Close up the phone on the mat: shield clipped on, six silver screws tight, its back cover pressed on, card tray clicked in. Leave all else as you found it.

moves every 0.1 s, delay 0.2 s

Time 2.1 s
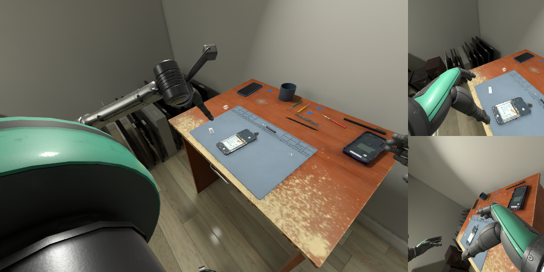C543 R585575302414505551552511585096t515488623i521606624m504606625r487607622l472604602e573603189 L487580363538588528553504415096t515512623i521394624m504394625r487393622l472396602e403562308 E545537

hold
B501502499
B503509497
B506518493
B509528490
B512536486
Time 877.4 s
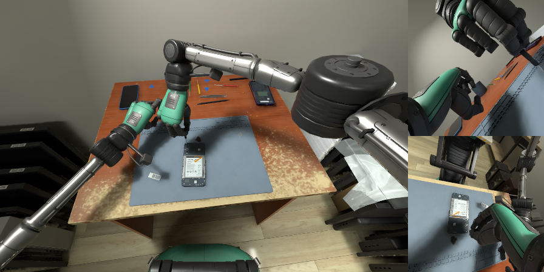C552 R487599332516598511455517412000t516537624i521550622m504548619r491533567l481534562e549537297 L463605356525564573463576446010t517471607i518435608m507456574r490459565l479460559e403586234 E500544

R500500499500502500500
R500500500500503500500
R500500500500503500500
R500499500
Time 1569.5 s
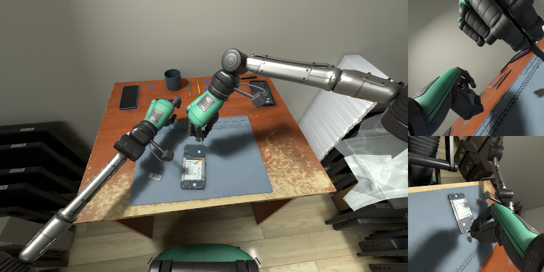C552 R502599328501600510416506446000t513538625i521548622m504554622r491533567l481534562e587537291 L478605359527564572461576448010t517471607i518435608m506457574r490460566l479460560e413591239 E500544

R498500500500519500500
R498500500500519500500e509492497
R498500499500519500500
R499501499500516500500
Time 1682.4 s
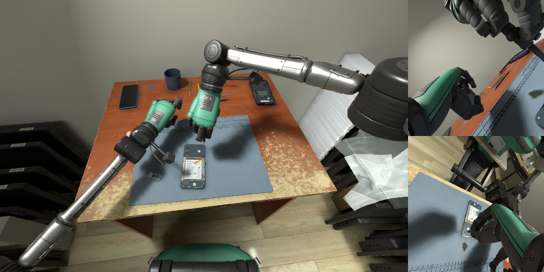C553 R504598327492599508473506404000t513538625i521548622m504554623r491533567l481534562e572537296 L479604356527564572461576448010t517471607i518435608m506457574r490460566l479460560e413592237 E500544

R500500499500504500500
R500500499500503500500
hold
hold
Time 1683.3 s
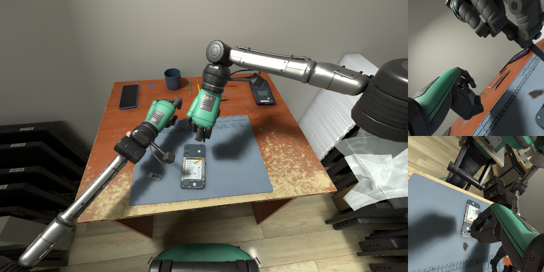C553 R504598327493599509465506406000t513538625i521548622m504554623r491533567l481534562e574537296 L479604356527564572461576448010t517471607i518435608m506457574r490460566l479460560e413592237 E500544

R500500499500502500500
R499500499500503500500
R500500499500503500500
hold
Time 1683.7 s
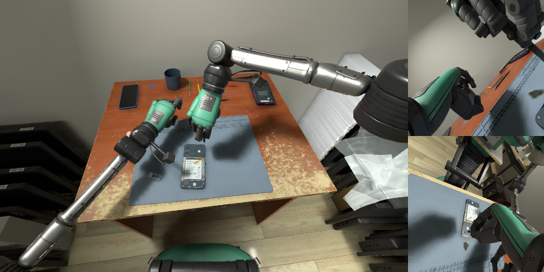C553 R504598327493599509462506408000t513538625i521548622m504554623r491533567l481534562e575537295 L479604356527564572461576448010t517471607i518435608m506457574r490460566l479460560e413592237 E500544

hold
hold
R500499500500502500500e500496500
R500499500500503500500
R500499500500503500500
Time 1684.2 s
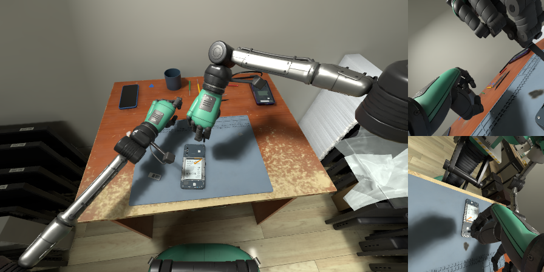C553 R504598327494599509460506408000t513538625i521548622m504554623r491533567l481534562e576537295 L479604356527564572461576448011t517471607i518435608m506457574r490460566l479460560e413591237 E500544

hold
hold
hold
R500499500500502500500
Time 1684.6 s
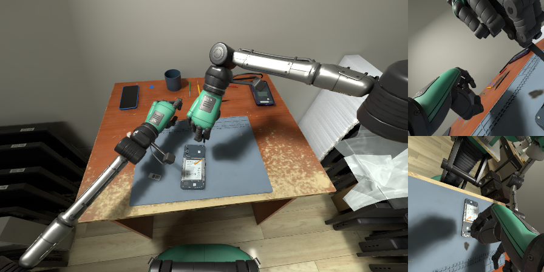C552 R504599327494599509458506409000t513538625i521548622m504554623r491533567l481534562e576537295 L479605357527564572461576448010t517471607i518435608m506457574r490460566l479460560e414592237 E500544

R500499499500503500500
R500500499500503500500
hold
hold
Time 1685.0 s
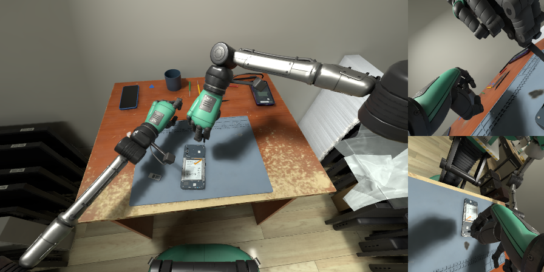C552 R504599327494599509455506411000t513538625i521548622m504554623r491533567l481534562e577537295 L479605357527564572461576448010t517471607i518435608m506457574r490460566l479460560e414592237 E500544

hold
R500499500500502500500
R499499500500503500500
R499499500500503500500
hold
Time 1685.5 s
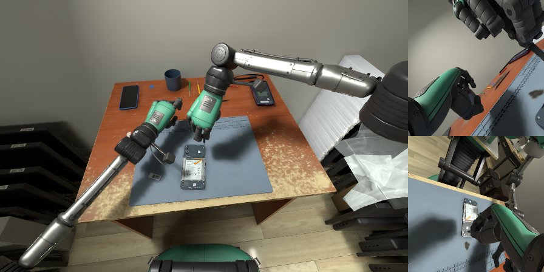C552 R504599327495599509453506412000t513538625i521548622m504554623r491533567l481534562e577537295 L479605357527564572461576448010t517471607i518435608m506457574r490460566l479460560e414592237 E500544

R500500500
hold
hold
R500500499500502500500
R500499499500503500500
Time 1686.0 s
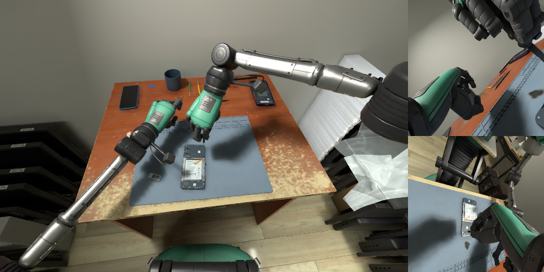C552 R503599327495599509452506413000t513538625i521548622m504554623r491533567l481534562e577537295 L479605357527564572461576448010t517471607i518435608m506457574r490460566l479460560e414592237 E500544

R500499499500503500500
hold
R500500500
hold
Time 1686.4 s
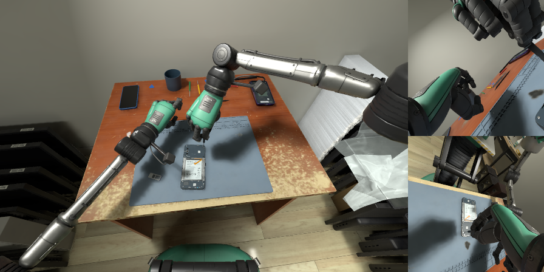C552 R504599327495599510449506414000t513538625i521548622m504554623r491533567l481534562e578537294 L479605357527564572461576448010t517471607i518435608m506457574r490460566l479460560e414592237 E500544

hold
R500500500500502500500
R500500500500503500500
R500499500500503500500
R500499499
hold
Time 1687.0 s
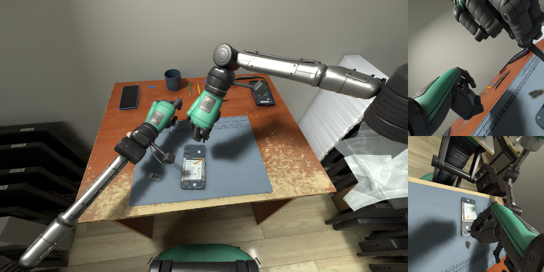C552 R504599327495599510447506416000t513538625i521548622m504554623r491533567l481534562e579537294 L479605357527564572461576448010t517471607i518435608m506457574r490460566l479460560e414592237 E500544

hold
hold
R500500500
R500501500
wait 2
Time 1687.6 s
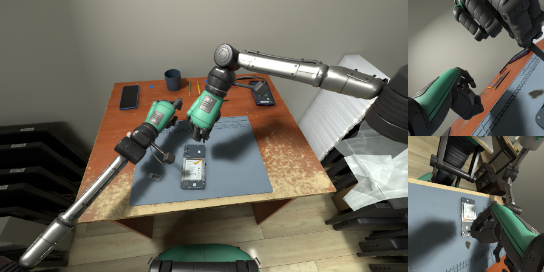C552 R503599327495599510446506416000t513538625i521548622m504554623r491533567l481534562e579537294 L479605357527564572461576448010t517471607i518435608m506457574r490460566l479460560e414592237 E500544

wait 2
R500499500
R500499500500501500500
R500499500500502500500
R500499500500503500500
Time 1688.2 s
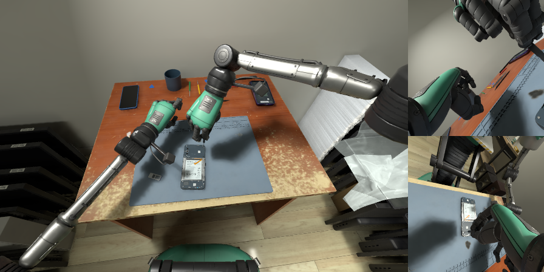C552 R503599327496599510446506416000t513538625i521548622m504554623r491533567l481534562e579537294 L479605357527564572461576448010t517471607i518435608m506457574r490460566l479460560e414592237 E500544

R500499500500504500500
hold
hold
R500500499500502500500
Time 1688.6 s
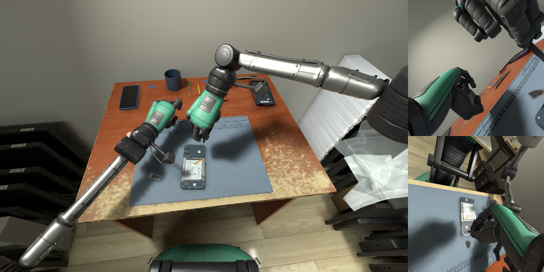C552 R503599327496599510442506419000t513538625i521548622m504554623r491533567l481534562e580537294 L479605357527564572461576448010t517471607i518435608m506457574r490460566l479460560e414592237 E500544

R500500499500504500500
hold
hold
hold
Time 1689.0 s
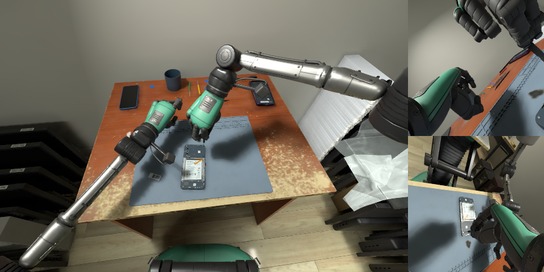C552 R503599327496599510439506421000t513538625i521548622m504554623r491533567l481534562e581537293 L479605357527564572461576448010t517471607i518435608m506457574r490460566l479460560e414592237 E500544

R499500500500502500500
R500500500500504500500
hold
hold
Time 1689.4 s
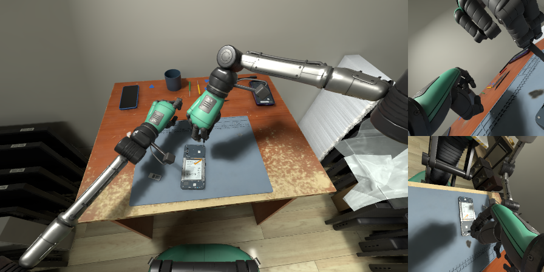C552 R503599327497599510437506423000t513538625i521548622m504554623r491533567l481534562e582537293 L479605357527564572461576448010t517471607i518435608m506457574r490460566l479460560e414592237 E500544

hold
R499500499500502500500
R499500499500504500500
hold
hold
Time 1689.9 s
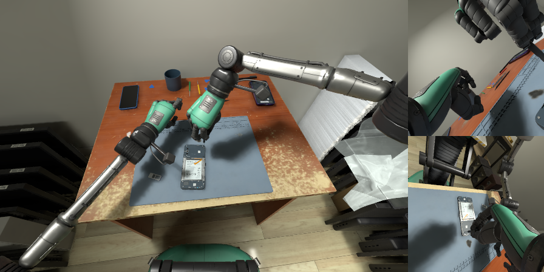C552 R503599327497599510434506425000t513538625i521548622m504554623r491533567l481534562e582537293 L479605357527564572461576448010t517471607i518435608m506457574r490460566l479460560e414592237 E500544

hold
R500499500500502500500e502496500
R500499500500504500500
hold
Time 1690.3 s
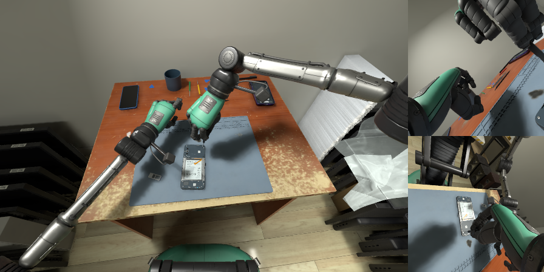C552 R503599327497599510434506426000t513538625i521548622m504554623r491533567l481534562e583537293 L479605357527564572461576448010t517471607i518435608m506457574r490460566l479460560e414592237 E500544

hold
hold
R500500500500502500500
R500500499500504500500
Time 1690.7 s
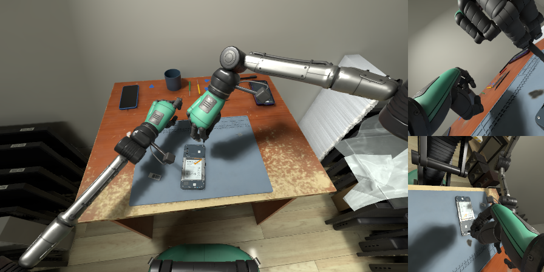C552 R503598327497599510431506428000t513538625i521548622m504554623r491533567l481534562e584536293 L479605357527564572461576448010t517471607i518435608m506457574r490460566l479460560e414592237 E500544

hold
hold
hold
R500500500500502500500
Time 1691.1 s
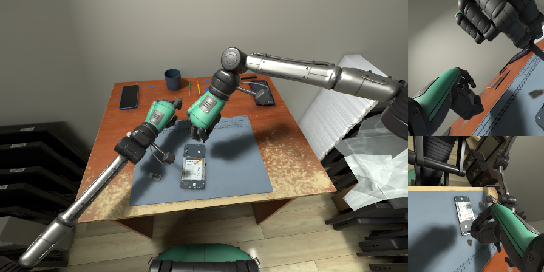C552 R503599326498599510428506430000t513538625i521548622m504554623r491533567l481534562e584536292 L479605357527564572461576448010t517471607i518435608m506457574r490460566l479460560e414592237 E500544

R500500500500504500500
hold
R500499500
hold
hold
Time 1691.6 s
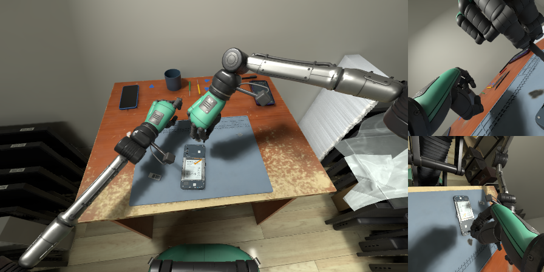C552 R503599326498599510426506433000t513538625i521548622m504554623r491533567l481534562e585536292 L479605356527564572461576448010t517471607i518435608m506457574r490460566l479460560e414592237 E500544

hold
R500500500
R500501500
hold
hold
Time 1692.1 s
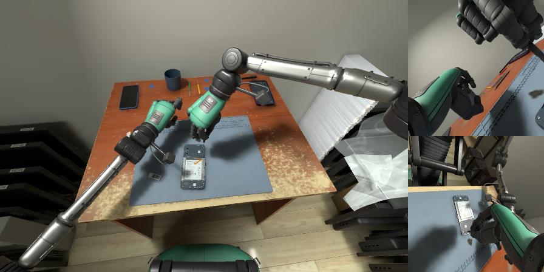C552 R503599327498599510426506433000t513538625i521548622m504554623r491533567l481534562e585536292 L479605357527564572461576448010t517471607i518435608m506457574r490460566l479460560e414592237 E500544

hold
hold
hold
hold
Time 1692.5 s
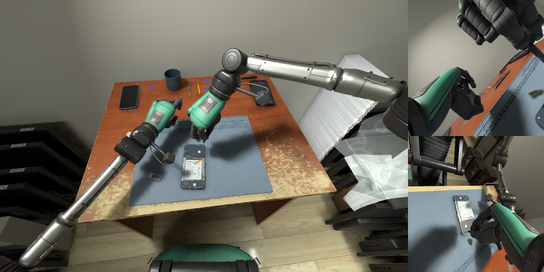C552 R503599327498599510426506433000t513538625i521548622m504554623r491533567l481534562e585536292 L479605357527564572461576448010t517471607i518435608m506457574r490460566l479460560e414592237 E500544

hold
hold
R500499499
R500498499
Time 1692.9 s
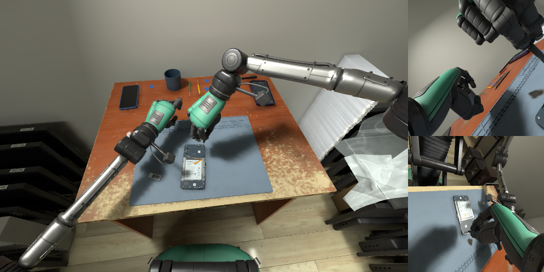C552 R503599327498599510426506433000t513538625i521548622m504554623r491533567l481534562e585536292 L479605357527564572461576448010t517471607i518435608m506457574r490460566l479460560e414592237 E500544

R500498500500501499500
R500499500500502499500
R500500500500504500500
R500500500500504500500
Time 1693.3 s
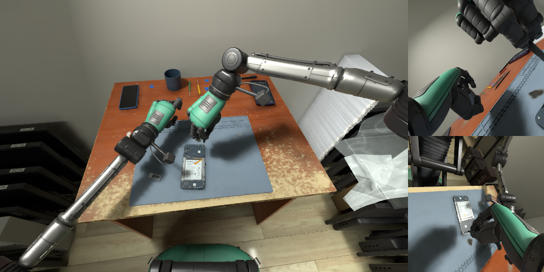C552 R503598326499599510425506434000t513538625i521548622m504554623r491533567l481534562e585536292 L479605357527564572461576448010t517471607i518435608m506457574r490460566l479460560e414592237 E500544

R500500500500503500500
hold
hold
R500500499500501500500
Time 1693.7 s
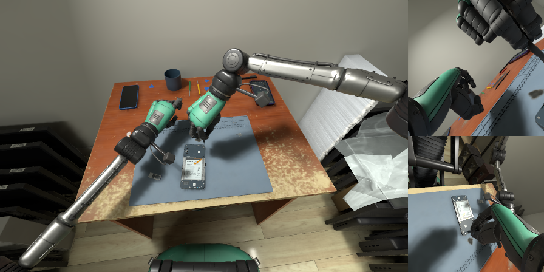C552 R503599326499599510423506437000t513538625i521548622m504554623r491533567l481534562e586536292 L479605357527564572461576448010t517471607i518435608m506457574r490460566l479460560e414592237 E500544

R500499499
R500498499500498500500
R501498500500492500500
R501498501500483500500
R501499501501475501500e483499507
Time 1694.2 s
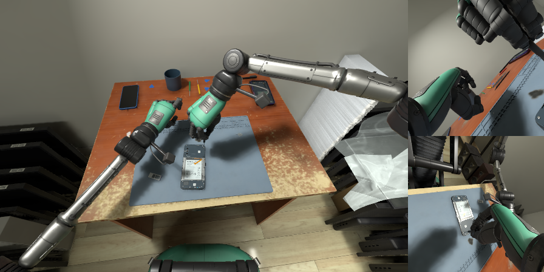C552 R503598326499599511424506436000t513538625i521548622m504554623r491533567l481534562e585536292 L479605356527564572461576448010t517471607i518435608m506457574r490460566l479460560e414592237 E500544

R501499502501466501500
R502500503501460500500
R501500502500461500500
R501500502500469500500e473497507
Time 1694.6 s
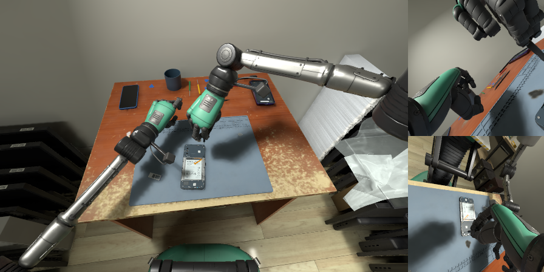C552 R504598327494599510453506412000t513538625i521548622m504554623r491533567l481534562e576536295 L479605356527564572461576448010t517471607i518435608m506457574r490460566l479460560e414592237 E500544

hold
R500500500500497499500
R500501499500505499500
R500501499500506500500
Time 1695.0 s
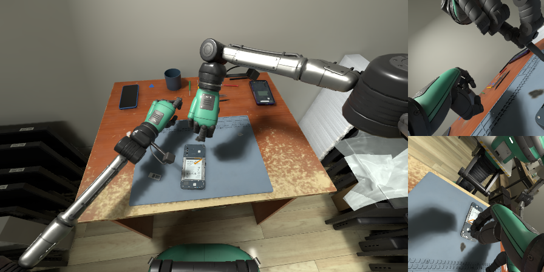C552 R504598328491599507486506401000t513538625i521548622m504554623r491533567l481534562e570536297 L479605356527564572461576448010t517471607i518435608m506457574r490460566l479460560e414592237 E500544

R501501500500505500500
R500500500
hold
hold
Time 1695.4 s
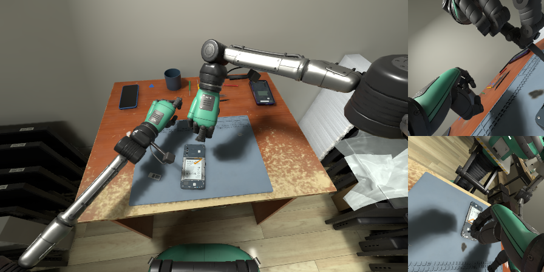C552 R504598328492599508479506402000t513538625i521548622m504554623r491533567l481534562e571536296 L479605356527564572461576448010t517471607i518435608m506457574r490460566l479460560e413592237 E500544

R500500499500502500500
R500500499500503500500
R501500500500503500500
hold
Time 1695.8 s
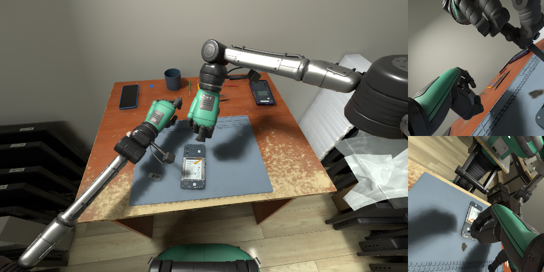C552 R504598327492599508478506403000t513538625i521548622m504554623r491533567l481534562e571536296 L479605356527564572461576448010t517471607i518435608m506457574r490460566l479460560e414592237 E500544

hold
hold
R499500499500502500500
R499499498500503500500
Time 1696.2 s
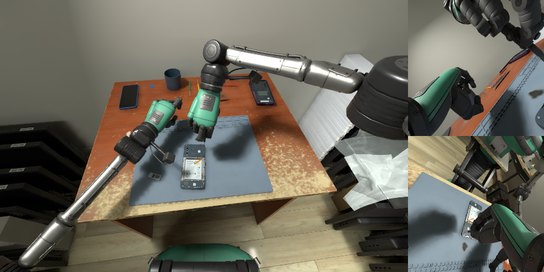C552 R504598328492599508476506403000t513538625i521548622m504554623r491533567l481534562e572536296 L479605356527564572461576448010t517471607i518435608m506457574r490460566l479460560e413592237 E500544

R499499499500503500500
hold
R500500500
hold
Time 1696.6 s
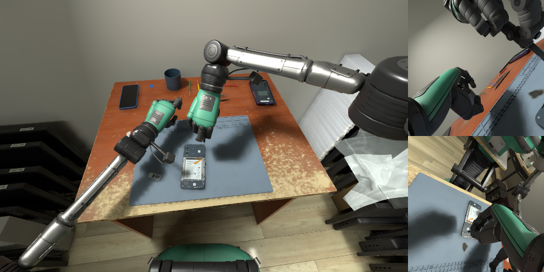C552 R504598327493599508473506404000t513538625i521548622m504554623r491533567l481534562e572536296 L479605356527564572461576448010t517471607i518435608m506457574r490460566l479460560e413592237 E500544

hold
hold
R500500500
R500501500
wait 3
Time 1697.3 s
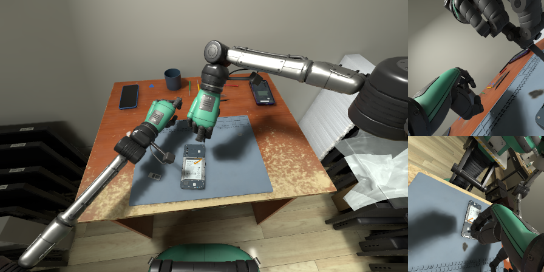C552 R504599327493599508473506404000t513538625i521548622m504554623r491533567l481534562e572536296 L479605356527564572461576448010t517471607i518435608m506457574r490460566l479460560e414592237 E500544

hold
R500501500
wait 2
R500501500500504500500
R500501499500508500500
R501500499500512500500
R500500499500515500500
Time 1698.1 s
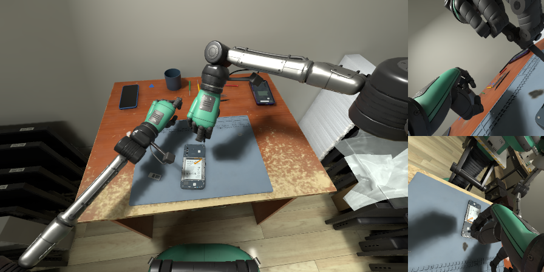C552 R504599327493599509468506405000t513538625i521548622m504554623r491533567l481534562e574537296 L479605356527564572461576448010t517471607i518435608m506457574r490460566l479460560e414592237 E500544

R500500499500517500500e513498497
R500500499500517500500
R500500499500517500500
R499501498499516500500
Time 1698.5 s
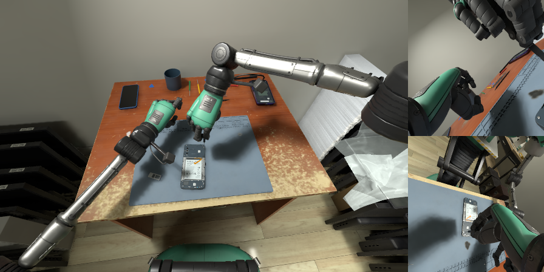C552 R504599327496599511446507416000t513538625i521548622m504554623r491533567l481534562e579536294 L479604356527564572461576448010t517471607i518435608m506457574r490460566l479460560e413592237 E500544

R499500499499514500500
R499500499500511500500
hold
R500501500500502500500
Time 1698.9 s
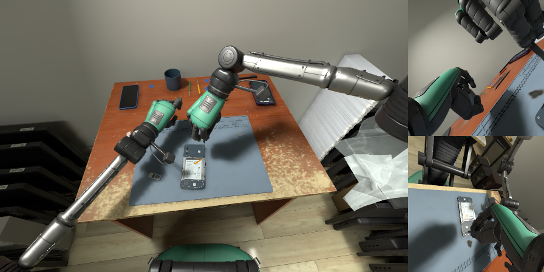C552 R504599326498599510432506427000t513538625i521548622m504554623r491533567l481534562e583537293 L479605357527564572461576448010t517471607i518435608m506457574r490460566l479460560e413592237 E500544

hold
hold
hold
R499500500500504500500
R499500499500509500500
